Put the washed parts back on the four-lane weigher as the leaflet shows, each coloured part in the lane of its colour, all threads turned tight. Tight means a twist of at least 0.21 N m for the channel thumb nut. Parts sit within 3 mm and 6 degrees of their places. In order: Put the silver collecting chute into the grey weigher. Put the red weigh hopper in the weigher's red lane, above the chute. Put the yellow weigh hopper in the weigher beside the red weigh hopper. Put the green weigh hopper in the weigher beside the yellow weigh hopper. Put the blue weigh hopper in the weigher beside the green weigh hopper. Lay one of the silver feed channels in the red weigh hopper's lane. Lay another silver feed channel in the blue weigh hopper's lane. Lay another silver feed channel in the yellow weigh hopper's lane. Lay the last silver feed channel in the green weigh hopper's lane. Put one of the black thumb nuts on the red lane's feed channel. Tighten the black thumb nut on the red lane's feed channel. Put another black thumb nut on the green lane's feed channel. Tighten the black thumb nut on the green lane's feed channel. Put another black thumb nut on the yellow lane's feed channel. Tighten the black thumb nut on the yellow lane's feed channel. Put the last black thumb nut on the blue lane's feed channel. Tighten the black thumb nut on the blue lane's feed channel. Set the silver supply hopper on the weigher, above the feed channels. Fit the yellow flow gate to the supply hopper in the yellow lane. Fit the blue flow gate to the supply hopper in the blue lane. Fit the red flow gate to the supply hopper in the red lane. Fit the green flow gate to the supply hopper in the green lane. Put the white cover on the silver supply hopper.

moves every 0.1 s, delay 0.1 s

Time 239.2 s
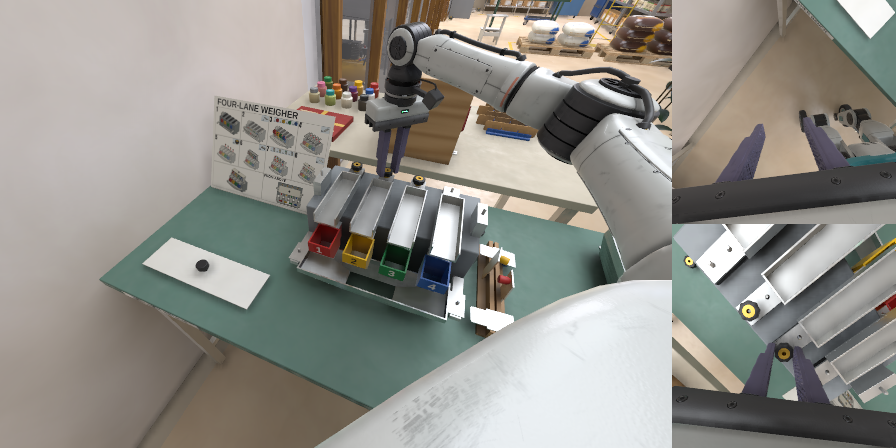C546 R533595385500600500407500464029e580536327 L398570247500600500589500546061e375524179 E473546

R500501500501545500500
R500501500500553500500
R500501500500553500500e500499501
R500501500500554500500
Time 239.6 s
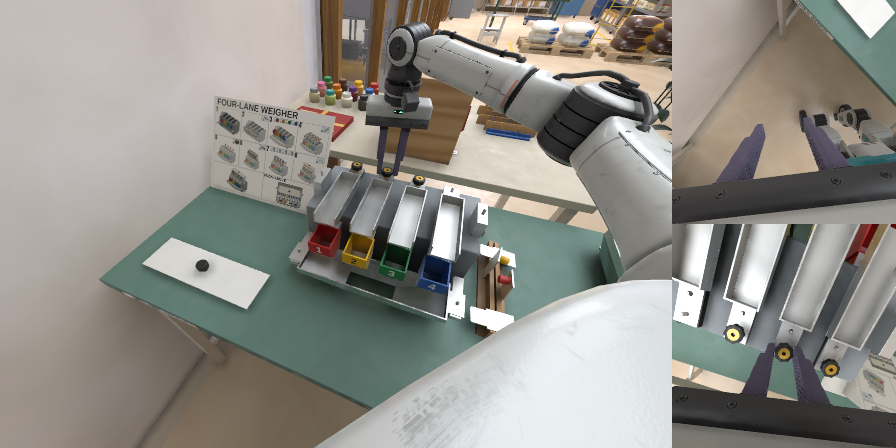C546 R533595385500600501406500535029e580537327 L398570247500600500589500546061e375524179 E473546

R500501500500554500500
R500501500500553500500
R500501500500553501500
R500501500500554501500e500499501
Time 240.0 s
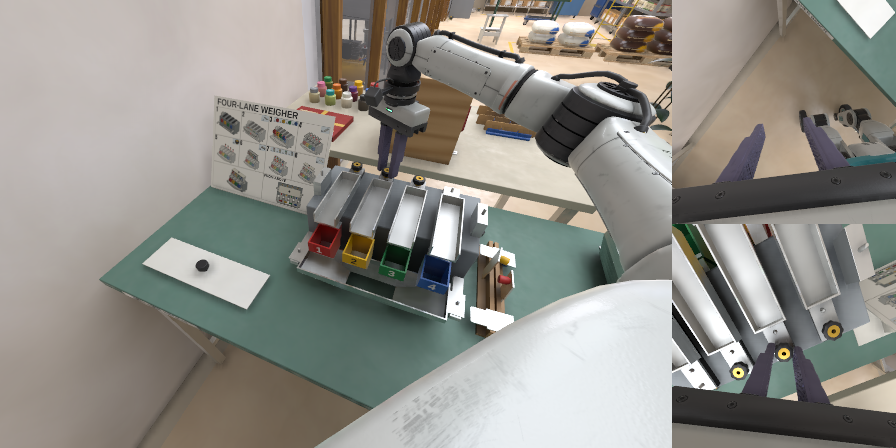C546 R533595385500600501461500592029e580538327 L398570247500600500589500546061e375524179 E473546

R500501500500554500500
R500501500500554500500
R500501500500554500500
R499501500500553500500e500499500
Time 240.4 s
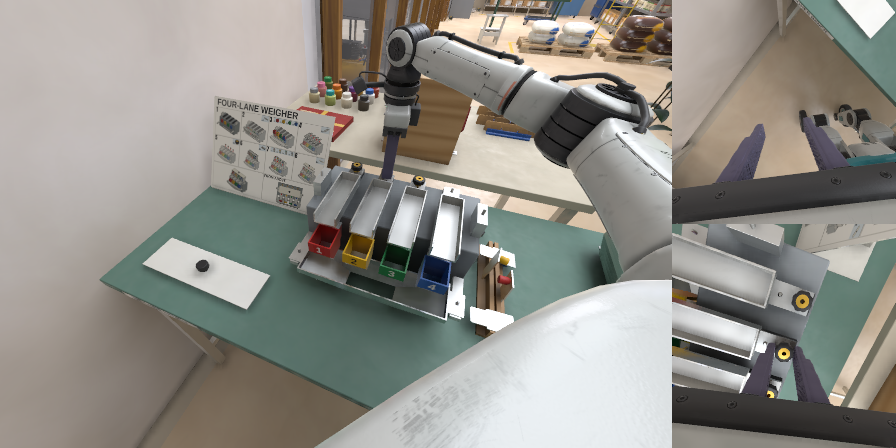C546 R533596385501600500540500592029e579538327 L398570247500600500589500546061e375524179 E473546

R499501500500553500500
R499501500500554500500
R499501500500554500500
R499501500500553500500
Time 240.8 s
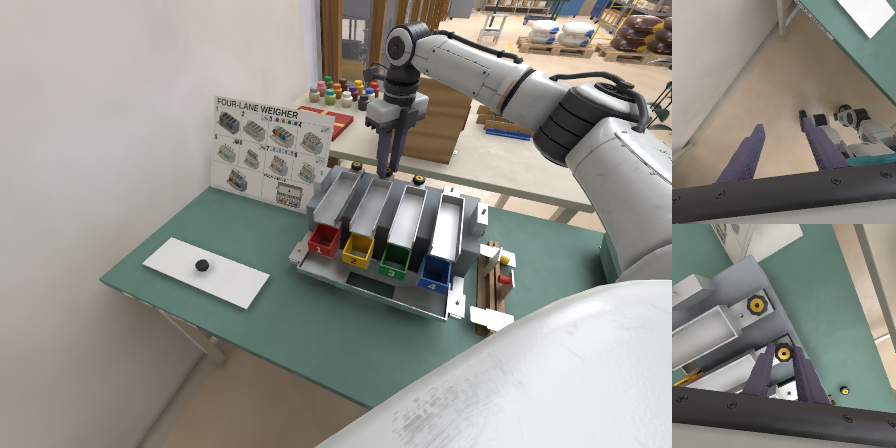C546 R533595385501600500594499534029e579538327 L398570247500600500589500546061e375524179 E473546

R499501500500553500500e500500500
R499501500500554500500
R499501500500554500500
R499501500500553500500e500501500
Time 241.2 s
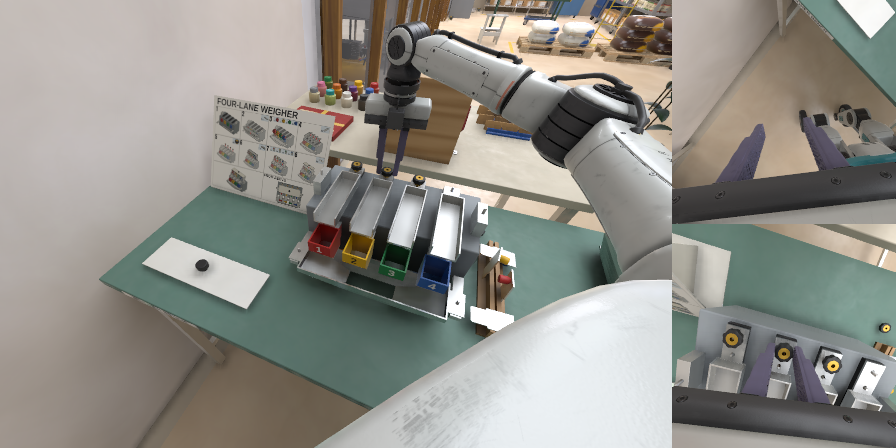C546 R533595385500600499590499456029e579538327 L398570247500600500589500546061e375524179 E473546

R499501500500553500500
R499501500500554500500
R499501500500554500500e501499500
R499501500500553500500
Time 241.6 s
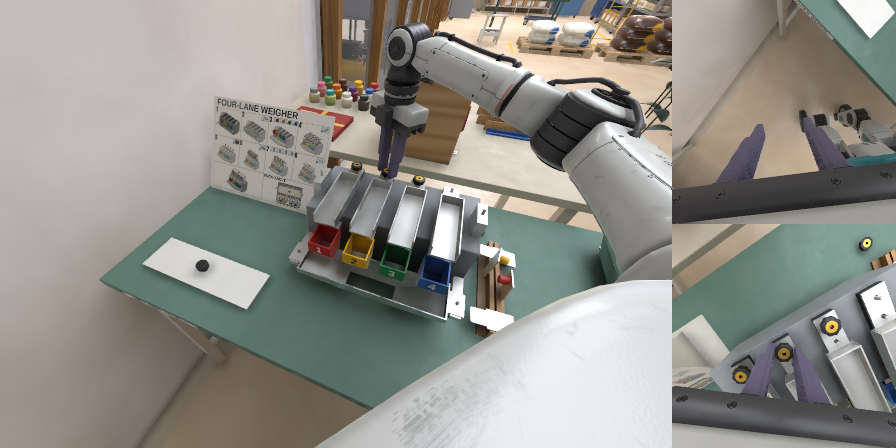C546 R533595385500600500530500405029e579538327 L398570247500600500589500546061e375524179 E473546

R499501500500553500500
R499501500500554500500
R499501500500550500500
R499501500500531500500
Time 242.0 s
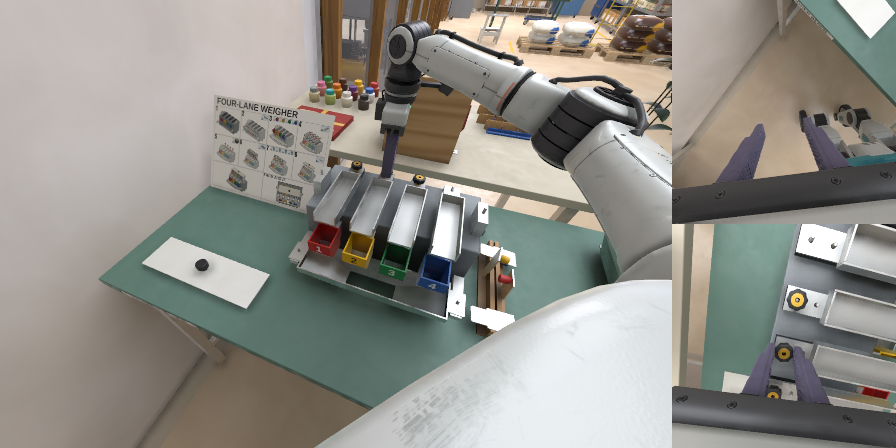C546 R533595385500600500454500411029e579539327 L398569247500600500589500546061e375524179 E473546

R499501500500511500500
hold
hold
R499501500500500500510
R499501500500500500508
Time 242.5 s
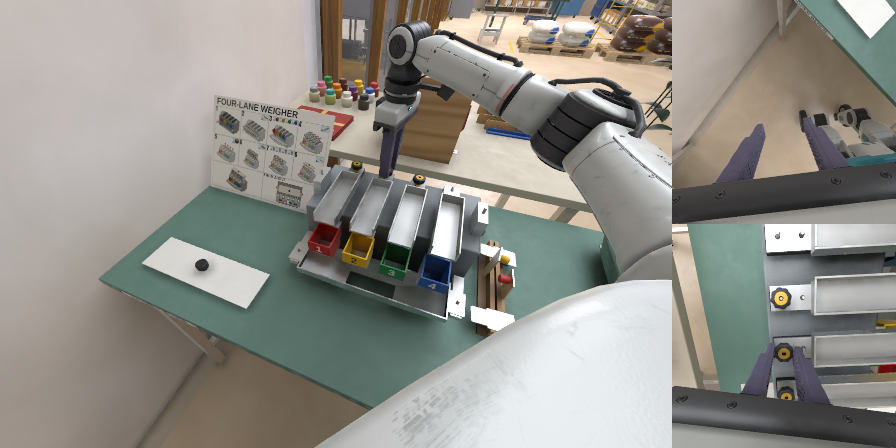C546 R533595385500600500445500416029e579539327 L398569247500600500589500546061e375524179 E473546

hold
R500500501
R501499501501495500500
R500498500501477500500e503495499
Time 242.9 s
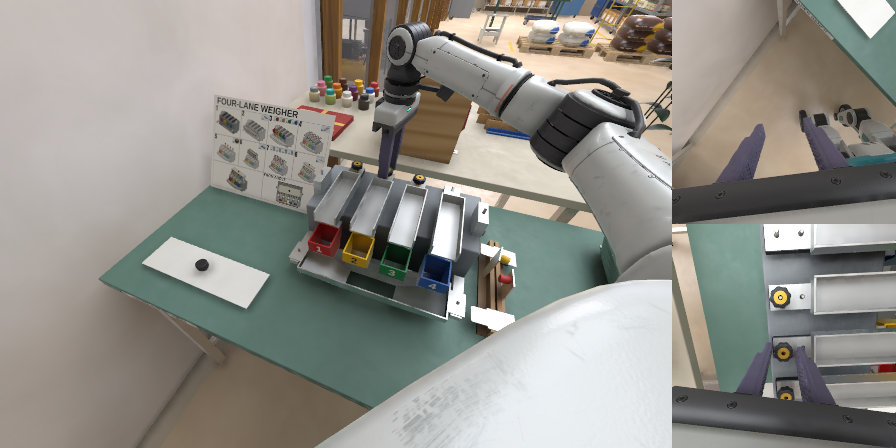C546 R533595385500600500446500416037e579539327 L398569247500600500589500546061e375524179 E473546

R500499499500458500500
R500499500499448500500
R501500500499446500500
R500500500500447500500
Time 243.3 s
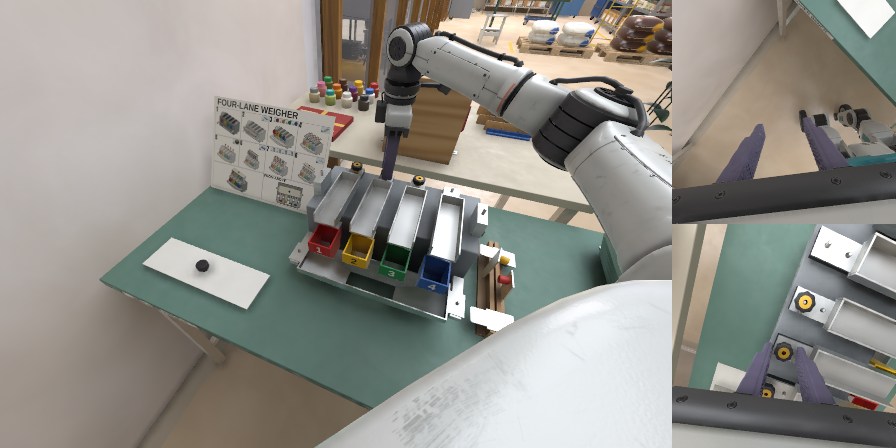C546 R533595385500600500506500400037e579539327 L398570247500600500589500546061e375524179 E473546

R500500500500447500500
R500500500500446500500e501495500
R500500500500446500500
R501500500500447500500
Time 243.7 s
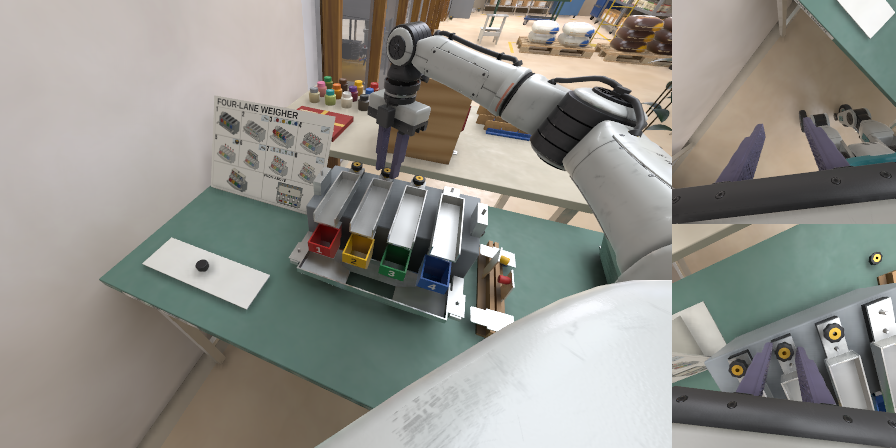C546 R533595385500600500576500435037e579537327 L398570247500600500589500546061e375524179 E473546

R500500500500447500500
R500500500500446500500
R500500500500446500500
R500500500500447500500e501496500
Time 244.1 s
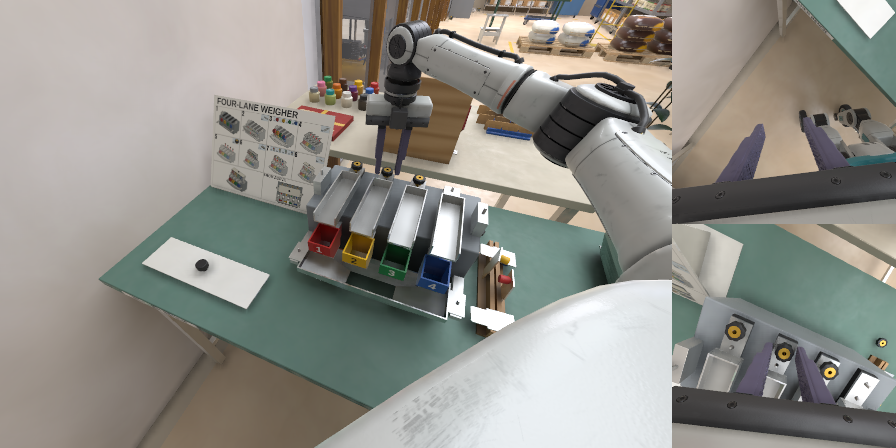C546 R533595385500600500599500510037e579538327 L398570247500600500589500546061e375524179 E473546

R500500500500447500500
R500500500500446500500
R500501500500446500500
R500500500500447500500
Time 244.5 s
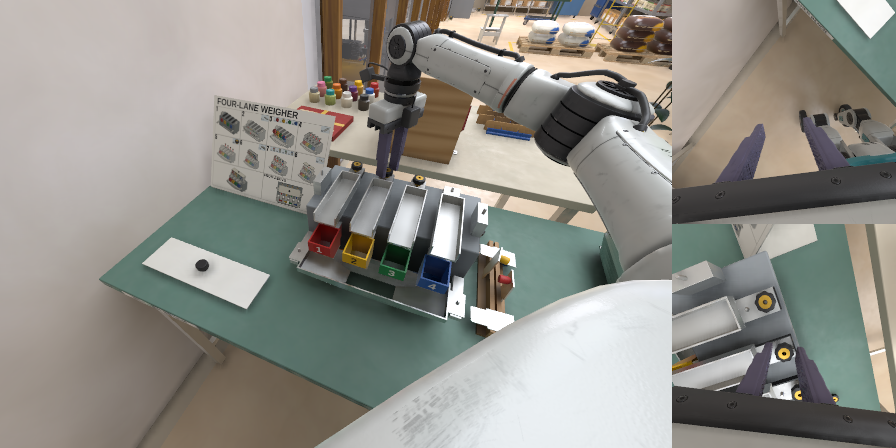C546 R533595385500600500561500579037e579537327 L398570247500600500589500546061e375524179 E473546

R500500500501447500500
R500500500501446500500e502497500
R500500500500446500500
R500499500500447500500
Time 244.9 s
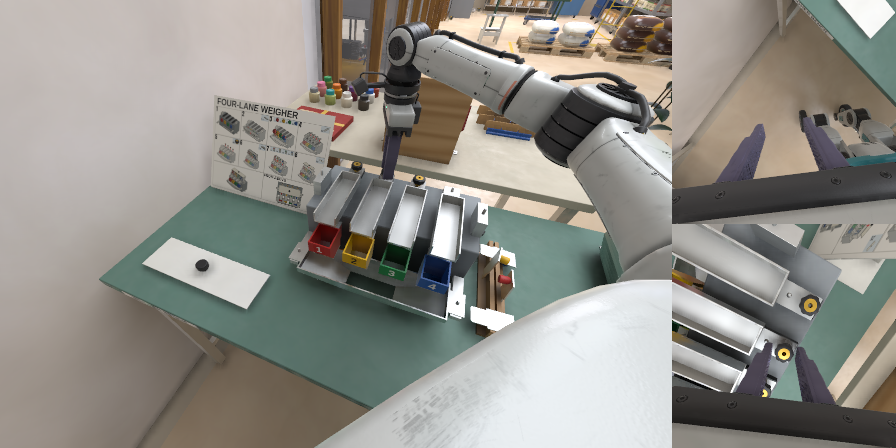C546 R533596385500600500485500599037e579537327 L398570247500600500589500546061e375524179 E473546

R500501500500447500500
R500500500500446500500
R500500500500446500500e501497500
R500500500501447500500
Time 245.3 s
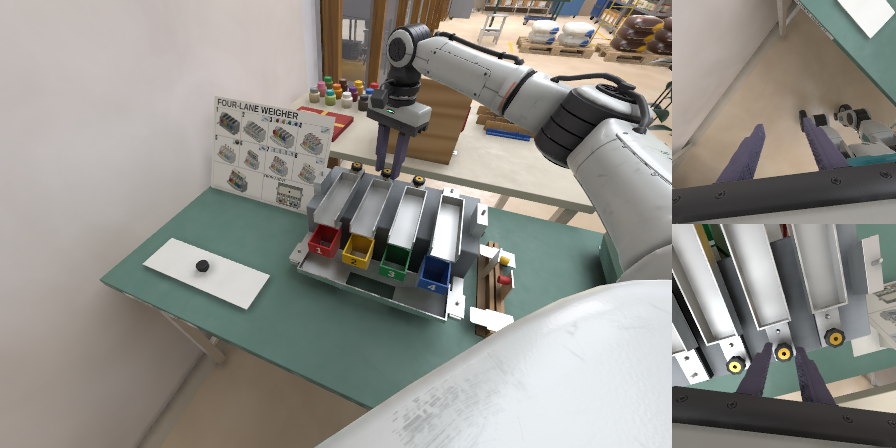C546 R533596385500600500418500558037e579537327 L398570247500600500589500546061e375524178 E473546

R500499501501447500500
R500500500500446500500
R500500500500450500500
R500500500500469500500
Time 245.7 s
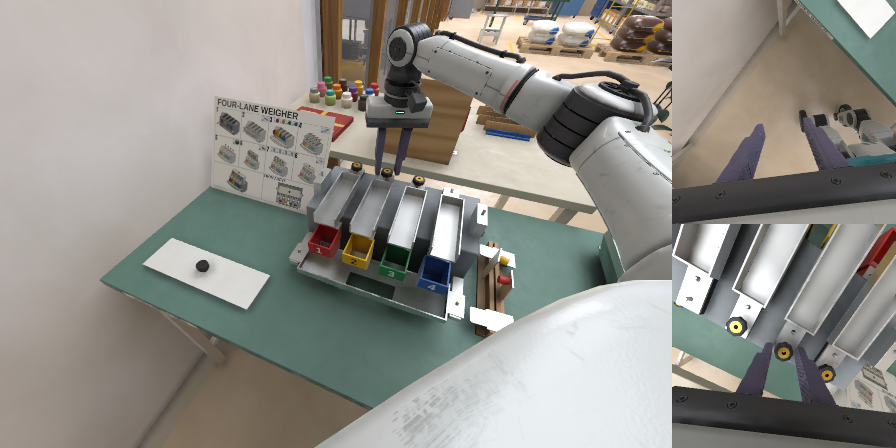C546 R533596385500600500402500482037e580537326 L398570247500600500589500546061e375524178 E473546

R500500500500489500500
hold
hold
R500500500500501500494
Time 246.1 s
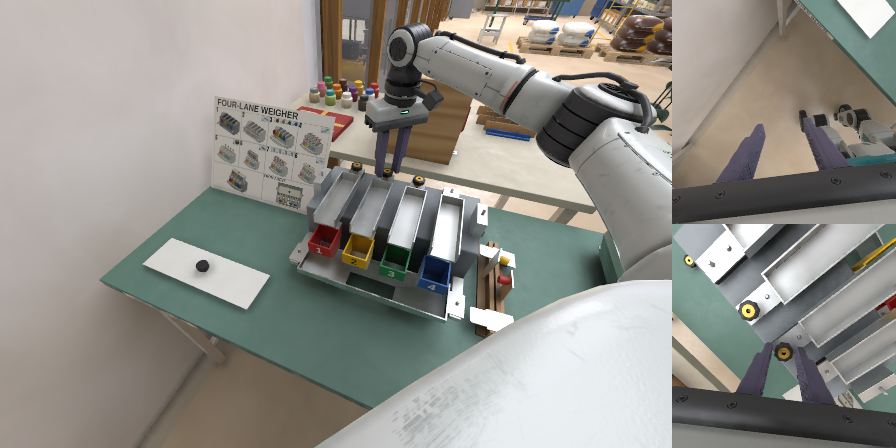C546 R533596385500600501407500464037e580537327 L398570247500600500589500546061e375524178 E473546

hold
hold
R500500500500500500494
hold
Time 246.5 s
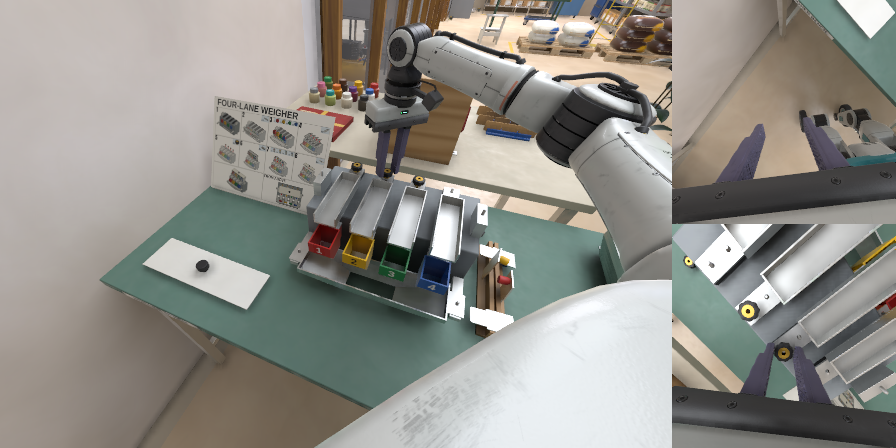C546 R533596385500600501406500465030e580537327 L398570247500600500589500546061e375524178 E473546

hold
R499500500500503500494
R500501500500522500500e500497501
R500501500500542500500
R500501500500552500500
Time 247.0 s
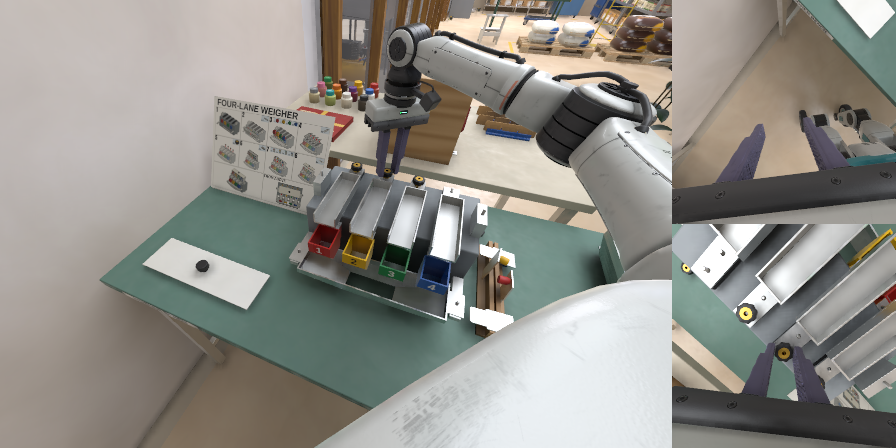C546 R533596385500600501401500487029e580537327 L398570247500600500589500546061e375524179 E473546

R500501500500554500500
R499501500500554500500e499500501
R499501500500553500500
R499501500500553500500
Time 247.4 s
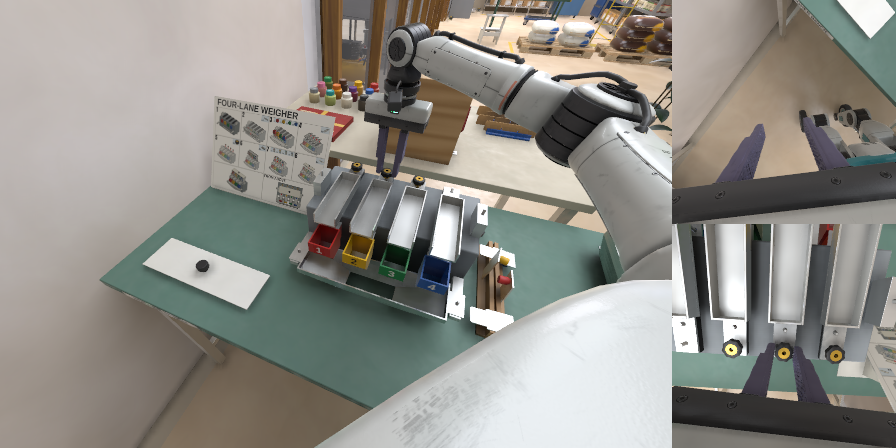C546 R533595385500600501422500562029e579537327 L398570247500600500589500546061e375524179 E473546

R499501500500554500500
R499501500500554500500e500499500
R499501500500553500500
R499501500500553501500
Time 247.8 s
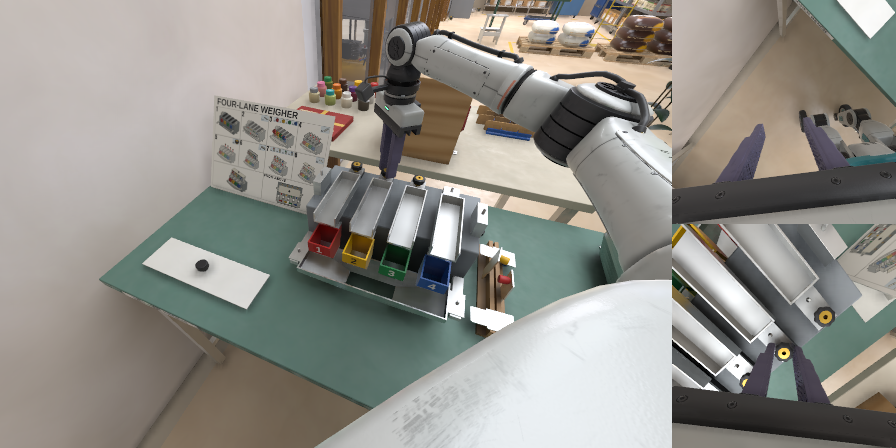C546 R533595385501600500491500600029e579537327 L398570247500600500589500546061e375524179 E473546

R499501500500554501500
R499501500500554500500e500499500
R499501500500553500500
R499501500500553500500
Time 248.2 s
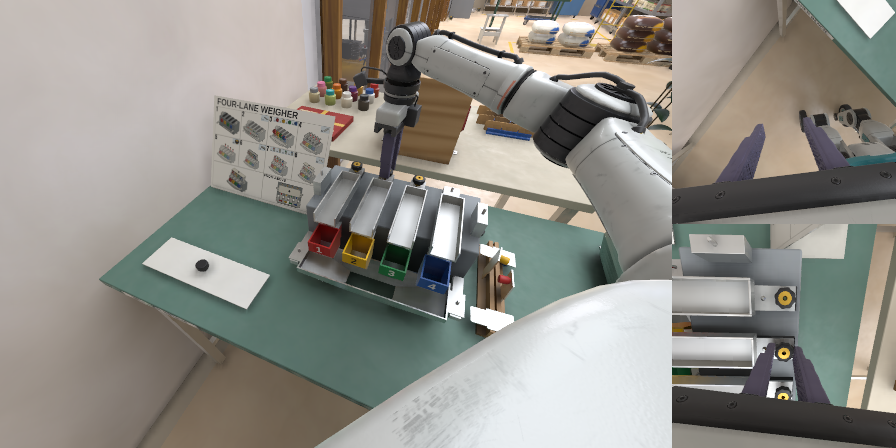C546 R533595385501600500566500576029e579537327 L398570247500600500589500546061e375524179 E473546

R499501500500554500500
R499501500500554500500
R499501500500553500500e501499500
R499501500500553500500
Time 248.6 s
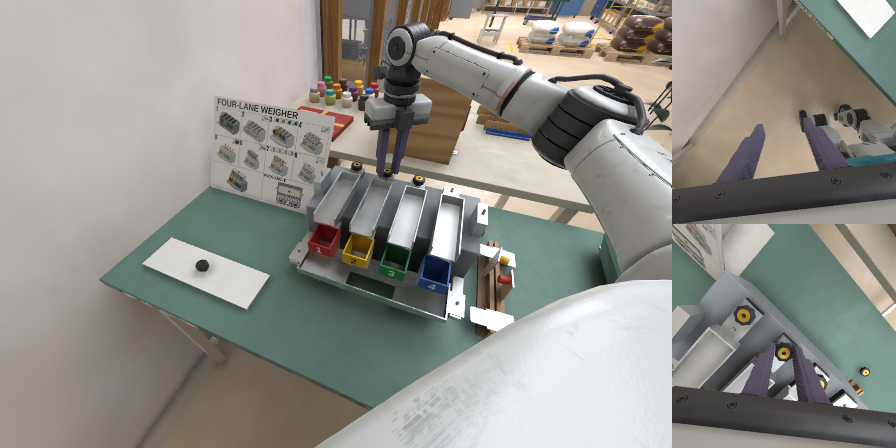C546 R533595385500600499600500505029e579538327 L398570247500600500589500546061e375524179 E473546

R500501500500554500500
R500501500500554500500
R499501500500554500500
R499501500500554500500e500500500
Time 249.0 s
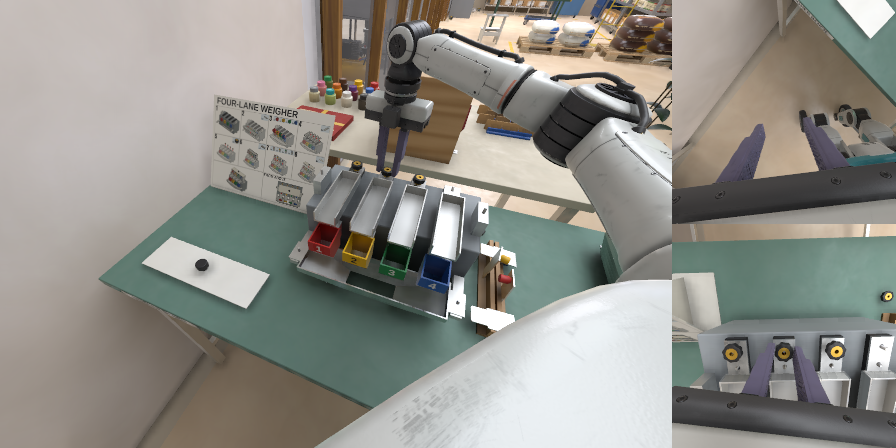C546 R533595385500600500573500431029e579538327 L398569247500600500589500546061e375524179 E473546

R499501500500553500500
R500501500500553500500
R500501500500554500500
R500501500500554500500e501499500
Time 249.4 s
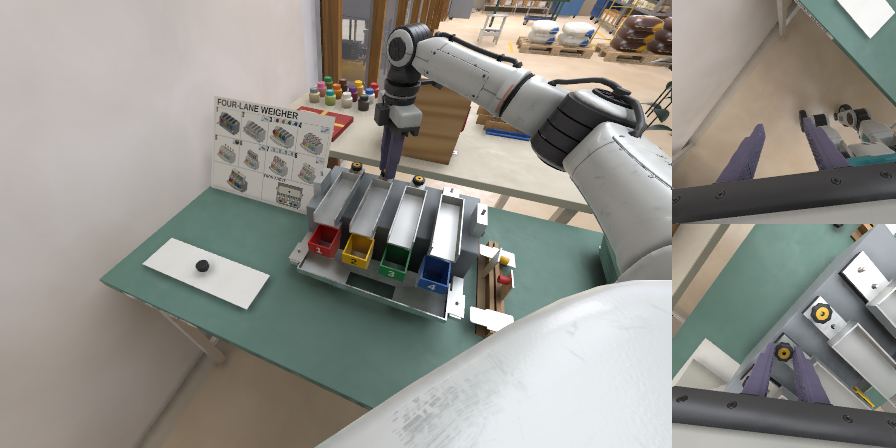C546 R533596385500600500500500400029e579540327 L398570247500600500589500546061e375524179 E473546

R500500500500550500500
R500500500500531500500
R500500500500511500500
hold
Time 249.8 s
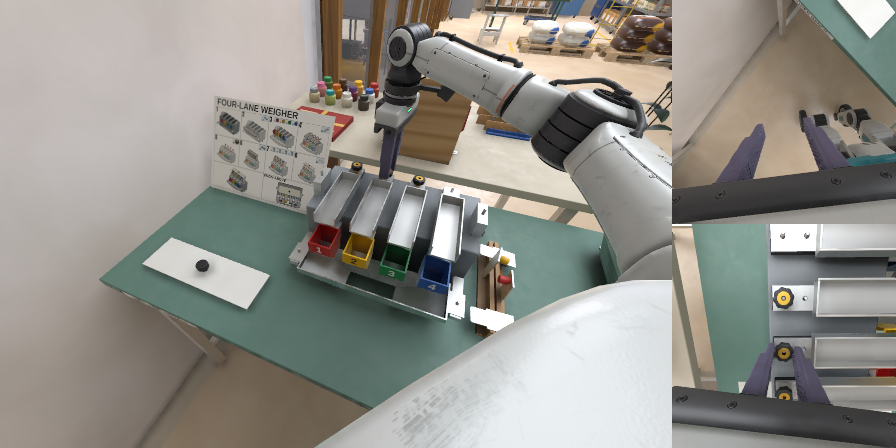C546 R533596385500600500446500416029e579539327 L398570247500600500589500546061e375524179 E473546

hold
R499500500500500500510
R499500500500500500508
hold
hold
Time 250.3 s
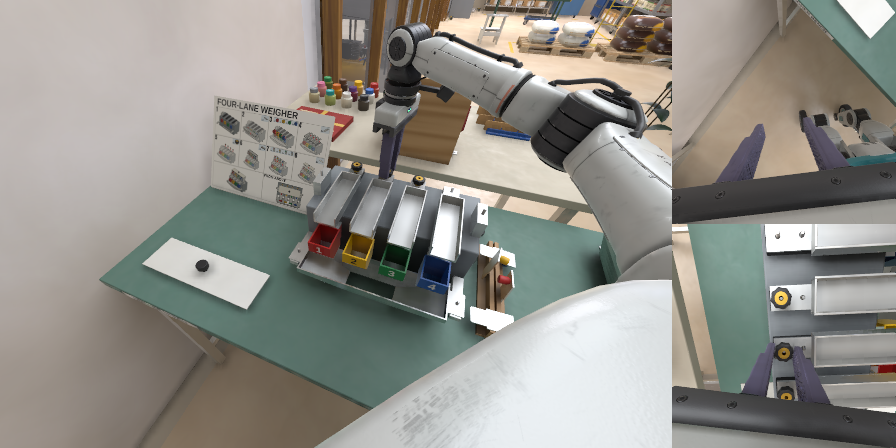C546 R533596385500600500445500416039e579539327 L398570247500600500589500546061e375524179 E473546

hold
R501500500
R501500500500496500500
R500500500500478500500
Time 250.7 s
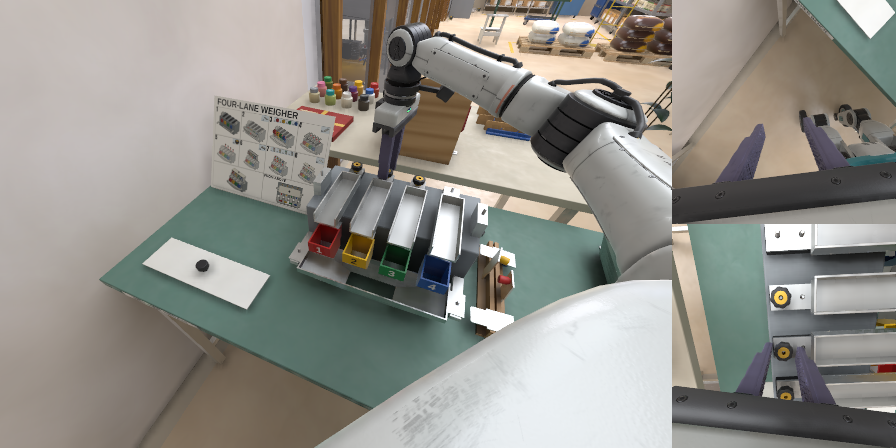C546 R533596385500600500447500415037e579539327 L398570247500600500589500546061e375524179 E473546

R500500500500459500500
R500500500500450500500
R500500500500448500500e501496500
R500500500500448500500
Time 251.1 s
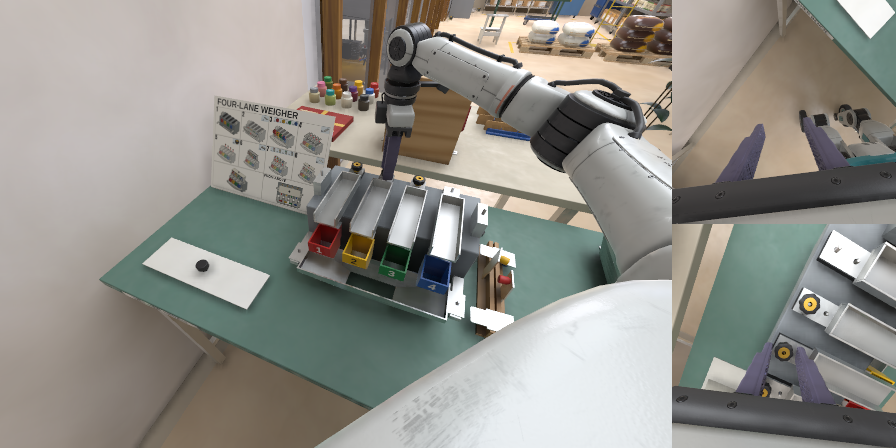C546 R533595385500600500513500401037e579538327 L398570247500600500589500546061e375524179 E473546

R501500500500448500500
R500500500500448500500
R500500500500448500500
R500500500500448500500e500498500
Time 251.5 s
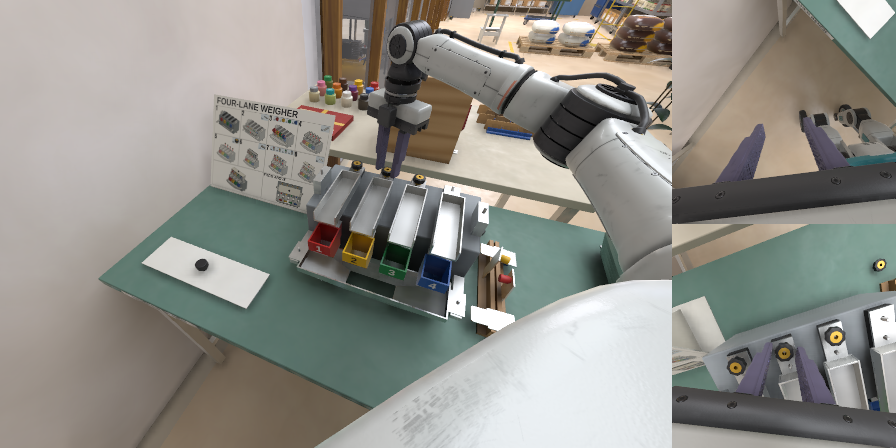C546 R533595385500600500580500439037e579538327 L398569247500600500589500546061e375524179 E473546

R500500500500448500500
R501500500500448500500
R501501500500448499500
R500500500500448499500e500496500
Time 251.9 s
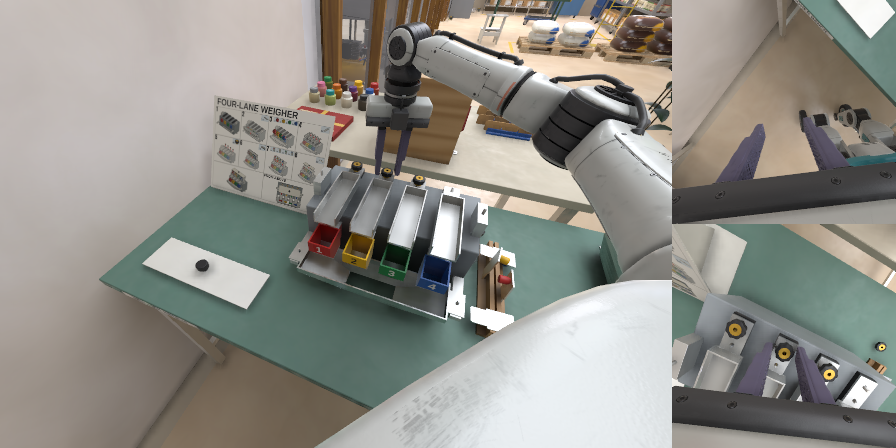C546 R533595385500600500599500513037e579538327 L398570247500600500589500546061e375524179 E473546

R499500500500448500500
R500499500500448500500
R500500500500448500500
R500500500500448500500
